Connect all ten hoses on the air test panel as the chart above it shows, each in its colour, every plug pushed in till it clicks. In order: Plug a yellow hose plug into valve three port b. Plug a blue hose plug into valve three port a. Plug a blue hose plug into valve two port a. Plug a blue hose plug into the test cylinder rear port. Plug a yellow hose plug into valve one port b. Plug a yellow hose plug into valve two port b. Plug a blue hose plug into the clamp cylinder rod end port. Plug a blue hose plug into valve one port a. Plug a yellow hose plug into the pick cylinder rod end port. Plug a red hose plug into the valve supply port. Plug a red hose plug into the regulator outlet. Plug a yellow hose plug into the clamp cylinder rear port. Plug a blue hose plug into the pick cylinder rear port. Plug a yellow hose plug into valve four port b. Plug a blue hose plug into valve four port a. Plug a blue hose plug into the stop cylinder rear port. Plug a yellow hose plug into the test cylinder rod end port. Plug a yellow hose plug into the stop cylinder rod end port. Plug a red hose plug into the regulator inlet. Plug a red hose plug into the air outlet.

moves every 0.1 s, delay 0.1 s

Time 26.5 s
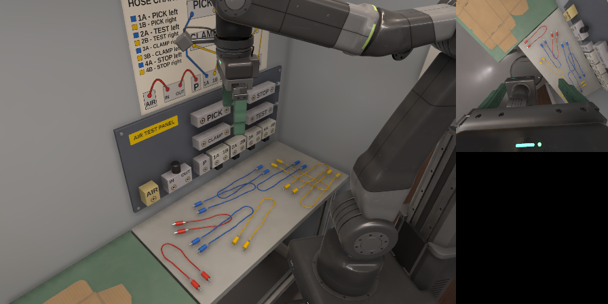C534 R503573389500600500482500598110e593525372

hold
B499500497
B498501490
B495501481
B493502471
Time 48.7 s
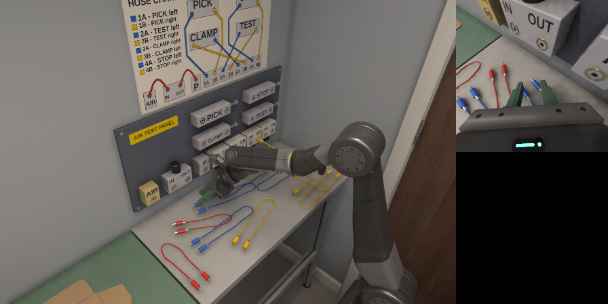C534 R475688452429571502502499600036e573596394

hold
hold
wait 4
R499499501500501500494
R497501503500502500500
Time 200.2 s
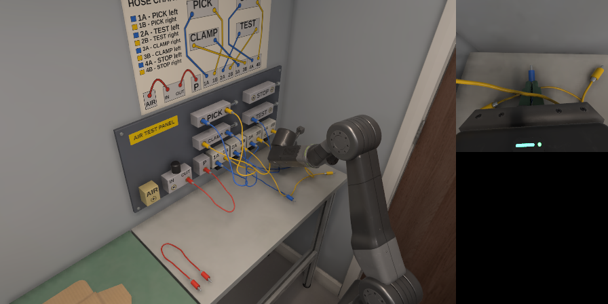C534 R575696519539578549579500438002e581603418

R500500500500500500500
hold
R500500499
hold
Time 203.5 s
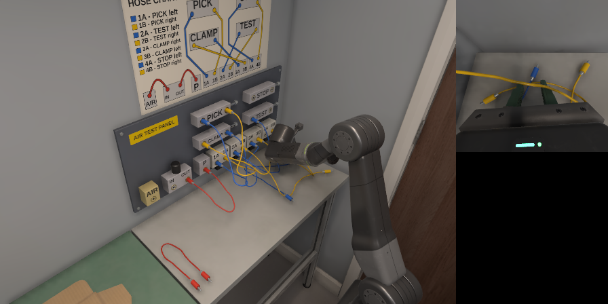C534 R573691516539579548577500436035e581601414

R514509511500508500500
R513512509500504500500
R509510506500502500500
R506507504
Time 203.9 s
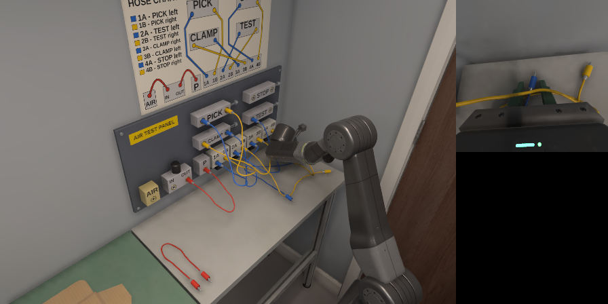C534 R578696521544579543569500428032e580605421

hold
hold
R500500499501500500468
hold
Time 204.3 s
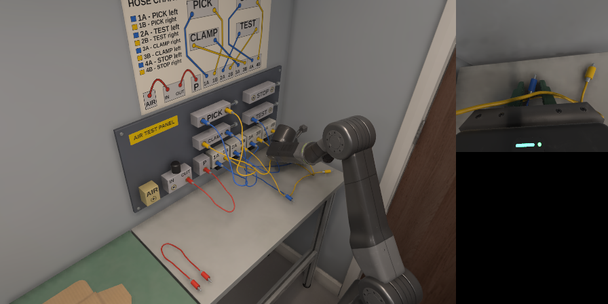C534 R579697522544579543569500428032e580606423

hold
hold
hold
hold
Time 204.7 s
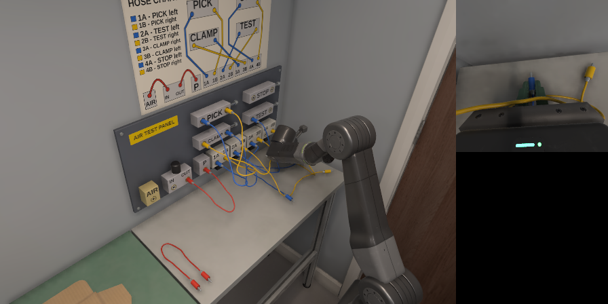C534 R579697522545578543569500428013e580606422

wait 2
R497498495500498500500
R492495489500495500500
R486490480500488500500
R481486473500481500500
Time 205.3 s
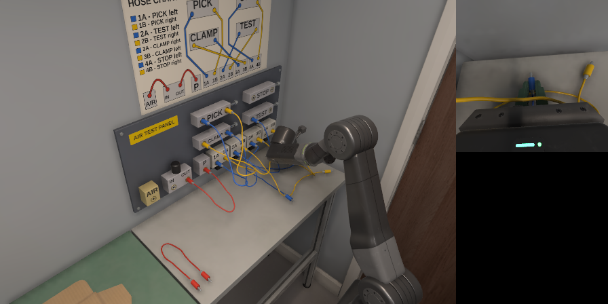C534 R576696519542578546573500432012e580604420

R477485469500474500500
R476485469500469500500
R478482473500467500500
R482480478500468500500
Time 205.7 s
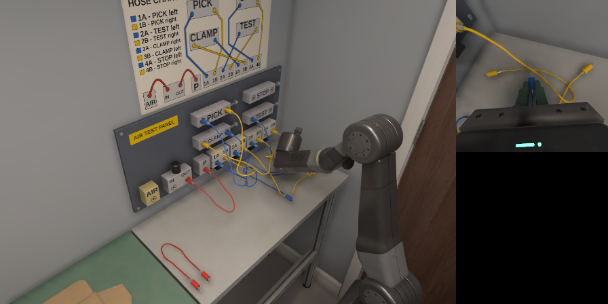C534 R566690506520578559595500467012e586595404

R487477487500471501500
R493475496500475501500
R497477502499478500500
R498479505500480499500
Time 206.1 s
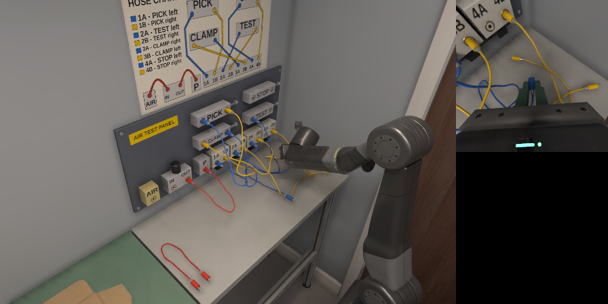C534 R562680502494578562600501509012e594590392

R497481508500482499500
R496483510500482500500
R494485515500481500500
R493488519500480500500
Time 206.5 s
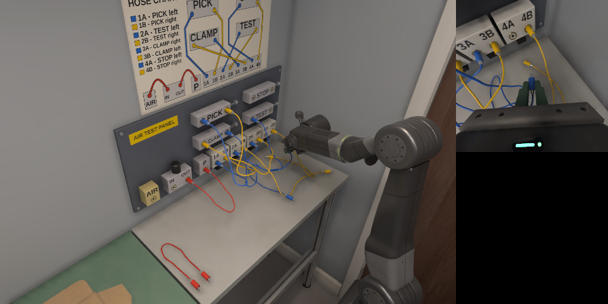C534 R560672506477578558593500536012e597589390

R488492525499478500500
R483495528500477500500
R479499528501481500500
R479501524501487500500
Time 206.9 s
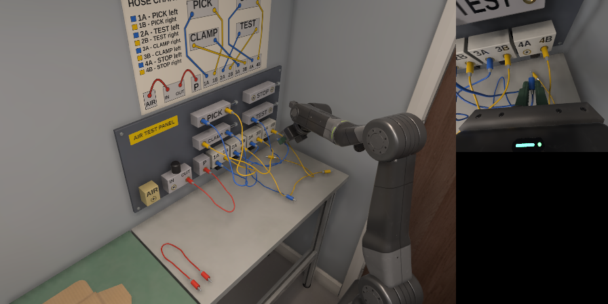C534 R554669517460578547577501564012e596592401

R483503518500494500500
R488502511
R494500505
hold
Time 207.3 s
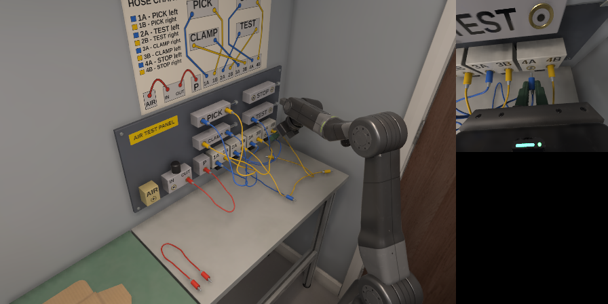C534 R547670525456578544571501570012e592597412

hold
hold
hold
hold
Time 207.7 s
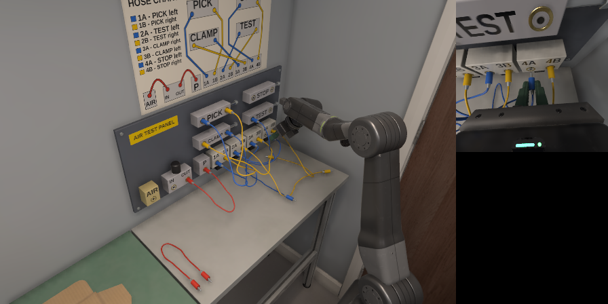C534 R547670525456578544571501570012e592597412

hold
R499499499
R498499500500499499500
R497499502
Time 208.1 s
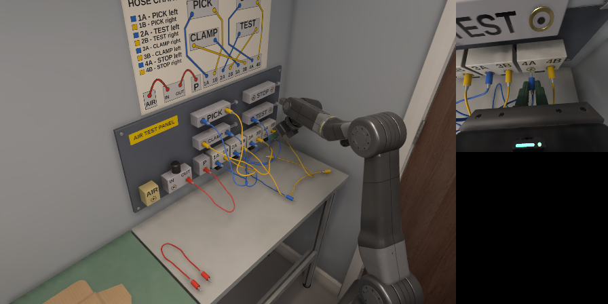C534 R547670525456578544571500570012e591597412

R497499502500500499500
R497499502
R497499502
R497499502
